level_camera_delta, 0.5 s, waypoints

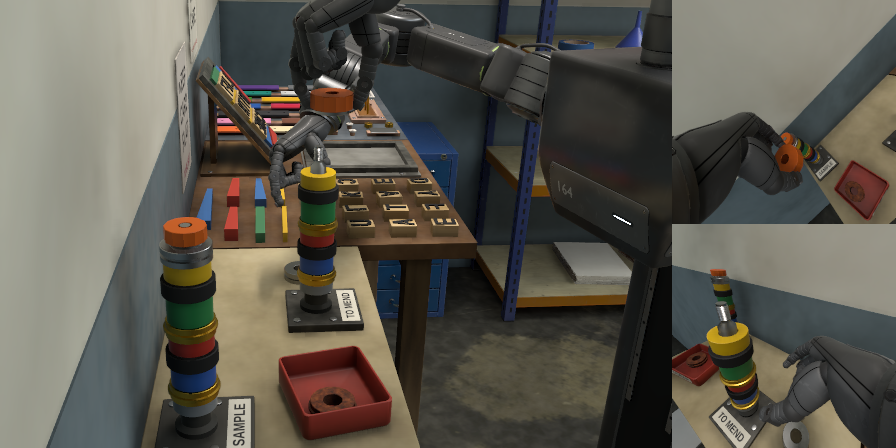R -34 353 930, 21 81 -55, -93 0 -36, 40, tips 13 4 105, 13 74 106, 6 37 58, -8 34 51, -18 33 46. L 0 151 649, 0 100 0, 100 0 0, 20, tips 13 -17 104, 12 -61 105, 5 -37 53, -8 -36 47, -18 -35 42. Base. Camera 1346, 1 39 92, 100 -3 0

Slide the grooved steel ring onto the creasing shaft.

R495606543500500500501t500499500i500500500m500500503r500500503l500500503 L500500500500500500485t501478494i503521494m500500500r500501501l500500500 B500500500
